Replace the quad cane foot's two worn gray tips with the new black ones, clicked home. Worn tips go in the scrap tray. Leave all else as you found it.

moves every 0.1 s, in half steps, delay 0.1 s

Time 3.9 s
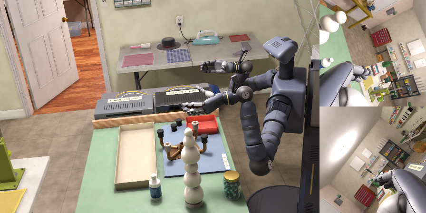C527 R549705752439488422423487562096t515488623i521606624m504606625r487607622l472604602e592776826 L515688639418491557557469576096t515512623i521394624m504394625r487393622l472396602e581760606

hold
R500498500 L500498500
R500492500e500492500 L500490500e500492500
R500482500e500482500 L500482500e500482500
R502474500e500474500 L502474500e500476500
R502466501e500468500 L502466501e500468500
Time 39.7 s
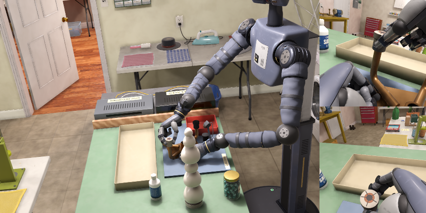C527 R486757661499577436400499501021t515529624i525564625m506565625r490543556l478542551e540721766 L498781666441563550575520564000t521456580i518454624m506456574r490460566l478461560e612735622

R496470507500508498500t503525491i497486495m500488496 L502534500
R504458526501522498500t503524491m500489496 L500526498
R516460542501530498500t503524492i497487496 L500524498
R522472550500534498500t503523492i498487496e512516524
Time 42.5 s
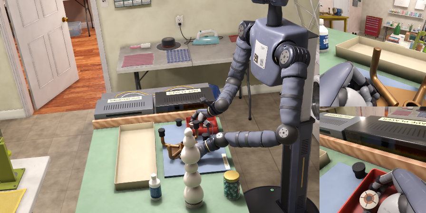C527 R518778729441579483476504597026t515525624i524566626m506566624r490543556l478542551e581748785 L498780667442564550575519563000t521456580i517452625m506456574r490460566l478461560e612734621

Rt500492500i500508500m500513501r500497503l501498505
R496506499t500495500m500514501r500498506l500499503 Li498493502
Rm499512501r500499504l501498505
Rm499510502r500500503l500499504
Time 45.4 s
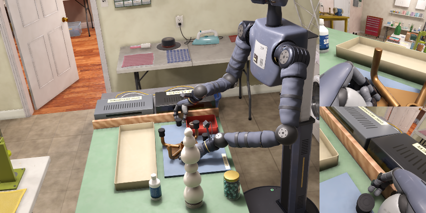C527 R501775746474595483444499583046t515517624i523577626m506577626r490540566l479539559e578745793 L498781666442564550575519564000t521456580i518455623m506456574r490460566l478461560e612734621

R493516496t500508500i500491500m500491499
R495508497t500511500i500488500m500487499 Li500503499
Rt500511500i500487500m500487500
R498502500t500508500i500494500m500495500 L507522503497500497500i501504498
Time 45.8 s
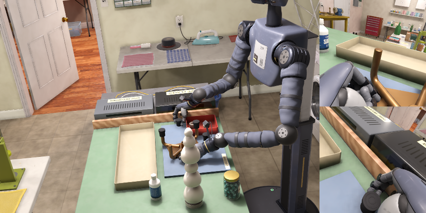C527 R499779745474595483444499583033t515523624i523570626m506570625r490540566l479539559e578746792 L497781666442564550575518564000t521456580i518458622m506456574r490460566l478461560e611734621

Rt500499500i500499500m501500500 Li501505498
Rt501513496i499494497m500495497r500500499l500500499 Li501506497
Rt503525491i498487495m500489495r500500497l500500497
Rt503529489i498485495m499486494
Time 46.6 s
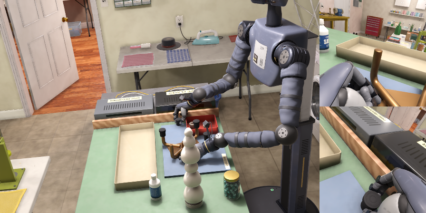C527 R499777744474595483444499583019t515530623i523564625m506563624r490540562l479540556e578746792 L498781666442565549575519564000t521456580i519462620m506456574r490460566l478461560e612734621

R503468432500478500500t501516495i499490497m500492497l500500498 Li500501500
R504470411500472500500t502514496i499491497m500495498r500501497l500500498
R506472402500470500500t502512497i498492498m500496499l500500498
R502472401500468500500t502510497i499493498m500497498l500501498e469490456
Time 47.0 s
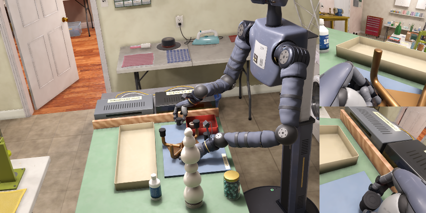C527 R500770731477595480433500574019t515529624i524564625m506562625r490540559l479540553e573745786 L498781666442565549575519564000t521456580i519462620m506456574r490460566l478461560e612734621

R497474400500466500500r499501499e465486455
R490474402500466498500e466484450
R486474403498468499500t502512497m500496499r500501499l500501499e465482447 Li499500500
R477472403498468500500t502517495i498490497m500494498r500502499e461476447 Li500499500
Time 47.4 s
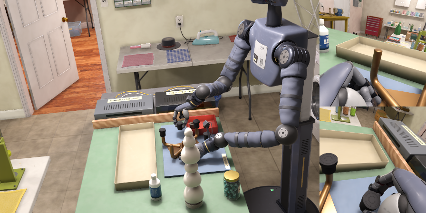C527 R500764709483595475417500555021t515528624i525564625m506563624r490541557l478541552e566742775 L498781666442565549575519564000t521456580i519462620m506456574r490460566l478461560e612734621

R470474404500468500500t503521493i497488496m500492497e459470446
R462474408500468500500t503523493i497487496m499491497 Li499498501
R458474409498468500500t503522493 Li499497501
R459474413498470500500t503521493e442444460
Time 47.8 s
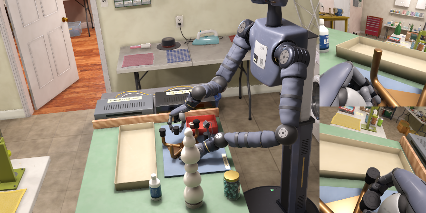C527 R494758688490595472406500534019t515529623i524564625m506562624r490543556l478542551e557736763 L498781666442565549575519564000t521456580i519462620m506456574r490460566l478461560e612734621

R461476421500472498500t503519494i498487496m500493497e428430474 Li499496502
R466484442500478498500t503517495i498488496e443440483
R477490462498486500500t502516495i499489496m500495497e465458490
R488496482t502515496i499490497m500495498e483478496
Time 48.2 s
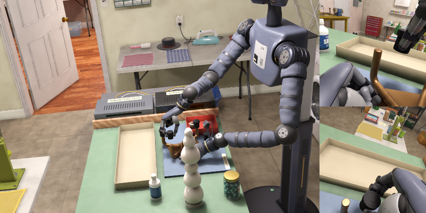C527 R487753671496595470401500514019t515529624i523564626m506562625r490543556l478542551e544723756 L498781666442565549575519564000t521456580i519461620m506456574r490460566l478461560e612734621

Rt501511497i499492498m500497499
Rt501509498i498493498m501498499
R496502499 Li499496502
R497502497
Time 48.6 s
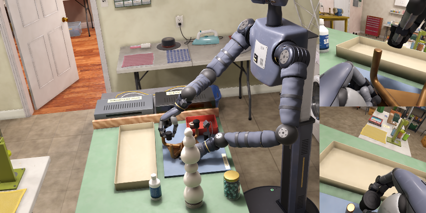C527 R486752669496595470401500511020t515529624i524565626m506562625r490543556l478542551e542720755 L498781666442565549575519564000t521456580i519461621m506456574r490460566l478461560e612734621

R501504485504500499500t502511497m500497499e491486488 Li498495502
R504506474508500500500i499492498e484472477
R504506464511500502500t502512497e486464464 Li498494502
R504510462510500500500t502513497m500496499e491464459
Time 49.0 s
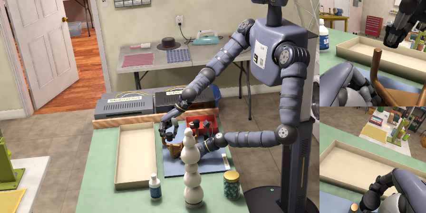C527 R486752666496596472401499511021t515528624i523564626m506563624r490543556l478542551e541717753 L498781666442565549575519564000t521456580i519460621m506456574r490460566l478461560e612734621

R502512475i499491497e494474473
R498514492502500500500e496488491
R496516501e496494501
R496514501t502512497e494494501 Li498495502
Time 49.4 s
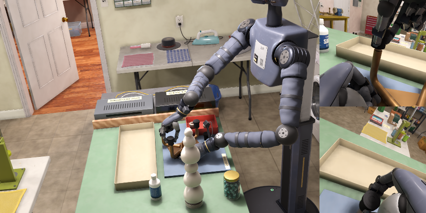C527 R487754661496597477401499511021t515528624i524565626m506563625r490543556l478542551e539711747 L498781666442564550575519564000t521456580i519460621m506456574r490460566l478461560e612734621

R496514499e494494501
R496516499m500497499e496496501 Li499496502
hold
Li499497502
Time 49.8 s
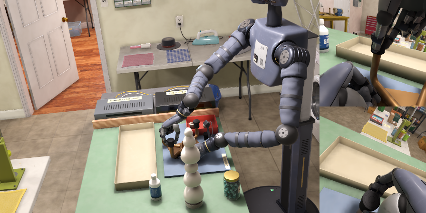C527 R487757662496597477401499511021t515528624i524565625m506563625r490543556l478542551e538710747 L498781666442565550575519564000t521456580i519460621m506456574r490460566l478461560e612734621

Rt502513496 Li499498501
Rt502512497
hold
Rt502514496 Li499498501
R498508499t503521493i498487496m500493497
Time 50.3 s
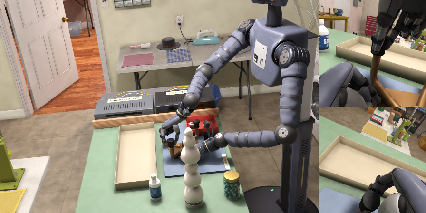C527 R487757662496597477401499511022t515527624i524565625m506563625r490543556l478542551e538710748 L498781666442565549575519564000t521456580i519460620m506456574r490460566l478461560e612734621

R498514499t503524491i497486495m500491496e498498500
R496520499t504526491i497484495m499490496e496494501 Li499499501
R496524499t504529489i497482494m499488495e496496501
R496524499500500498500t505532487i497481493m499487494e498496500
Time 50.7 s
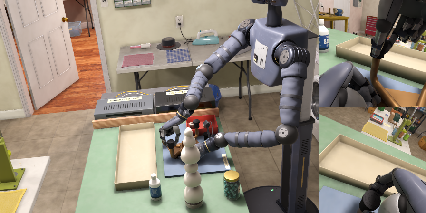C527 R487760662496597477401499511021t515528624i524565625m506562625r490543556l478542551e538710748 L498781666442565549575519564000t521456580i519461621m506456574r490460566l478461560e612734621

R496528499t505534486i497480493m500486494e500498498
R496532499500500498500e500498498
R493530497e500498498 Li499498501
Rt505532487i496481493m499487495e500498498
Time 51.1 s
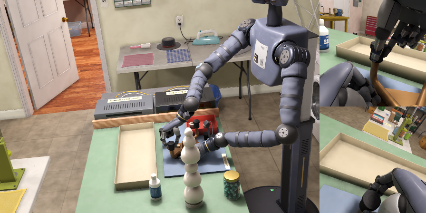C527 R487762662496597476401499511020t515528624i525564625m506562624r490543556l478542551e537708748 L498781666442565549575519564000t521456580i519460621m506456574r490460566l478461560e612734621

R495518497t504531487i496484494m499487494 Li499498500
R495508497t504530488m499488494e494490501
R494500499t504529489e490482502 Li499498501
R494496499e492486502
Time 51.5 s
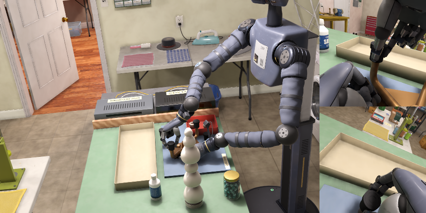C527 R487762662497597476401499511020t514528624i524564625m505562625r490543556l478542551e535707748 L498781666442564549575519564000t521456580i519460621m506456574r490460566l478461560e612734621

Re496492501 Li499497502
hold
hold
Li499496501
R496500499t502515496i499492498m500494498 Li499495502
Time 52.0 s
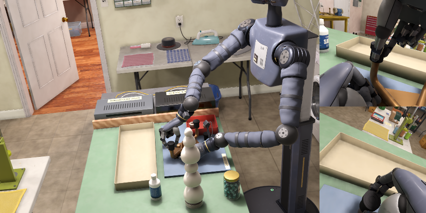C527 R487761662497597476401500511020t514528624i524564625m505562624r490543556l478542551e534705748 L498781666442565550575519564000t521456580i519461621m506456574r490460566l478461560e612734621

R496502499t500501500i500500501m500500501e496494499 Li498495502
R496504499t500499500i500502500m500502500e496492499
Rt500498500i500503500m500503500
Rt500497499i500504499m500504499
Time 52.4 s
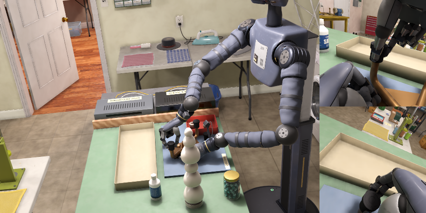C527 R487761662497597476401499511023t514527624i524565626m505563625r490543556l478542551e534704748 L498781666442565550575519564000t521456580i519460621m506456574r490460566l478461560e612734621

Rt501493500i500507500m500508500r500499502l500499501
Rt501489500i500510500m501511501r500497503l501497503
Rt501493501m501509501r500498506l500499504
Ri500504500m501506501r500499504l500499503
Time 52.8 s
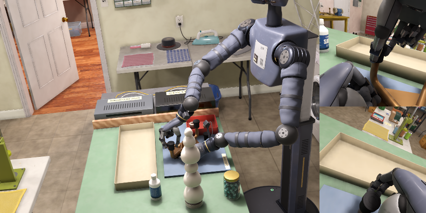C527 R487762662497597476401499511034t514521624i524571626m505569624r490542557l478541551e534704748 L498781666442565550575519564000t521456580i519460621m506456574r490460566l478461560e612734621

R498504499l500499505
Rr500500502
Rr500500502l501499504
Rr500500502l501500502
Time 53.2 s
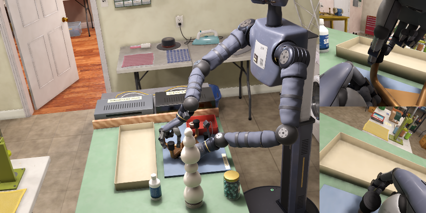C527 R487762662497597476401500511047t515516625i524577626m506577626r490541562l478539557e534704748 L498781666442565550575519564000t521456580i519460621m506456574r490460566l478461560e612734621

Rr500500502
R496500499r500500502 L502518500
R497494503r500500502 L502504500
R498484509 L502484500i499496502e494486483
R500466518 L501450496e494472466
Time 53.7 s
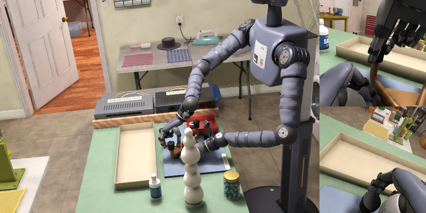C527 R487762662497597476401500511046t515516625i524577626m506577626r490540565l479539559e534704748 L498781666442565550575518564000t521456580i519460621m506456574r490460566l478461560e612734620

R505446532t500497500i500504500m500504500 L506420490i499497501e497460453
R512436553t500489500i500512500m500512500 L521406483i499497502e508452445
R518434568t500486500i500514500m500514500 L532404478e517446443
R520438576 L538408469i500498501e528442442
